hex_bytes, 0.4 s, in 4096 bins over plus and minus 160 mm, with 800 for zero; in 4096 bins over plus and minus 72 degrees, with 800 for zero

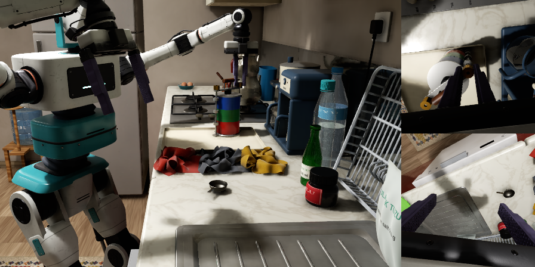R -162 176 820, 32 93 -19, 50 0 87, 128. L 161 235 1492, 0 100 0, 100 0 9, 22. Base. Camera 446, 0 29 96, 100 0 0

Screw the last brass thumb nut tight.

800800800800800800000800800800800801847FFF800800800
